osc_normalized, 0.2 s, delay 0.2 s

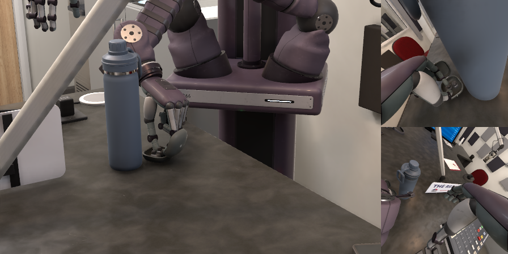R 601 -309 1039, 0 0 -100, 100 0 0, 114, tips 15 -24 137, 21 109 141, 4 109 141, -13 110 136, -28 111 118. L 658 -80 782, 21 3 -98, -45 -89 -13, 4, tips 15 -27 139, 15 -56 141, 7 -38 65, -9 -37 57, -23 -35 52. Camera 1846 297 1284, -91 -24 -34, -25 97 -2

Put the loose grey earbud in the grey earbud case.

[0.000, 0.000, 0.000, 0.000, 0.000, 0.000, -1.00, 0.000, 0.000, 0.000, 0.000, 0.000, 0.000, 0.000, 0.000, 0.000, 0.000, 0.000, 0.000, 0.000, 0.000, 0.000, 0.001, -0.001, 0.090, -0.011, -0.003, -0.014, 0.89, 0.000, 0.000, 0.000, 0.000, 0.000, 0.000, 0.000, 0.000, 0.000, 0.000, 0.000, 0.000, 0.000, 0.000, 0.000]
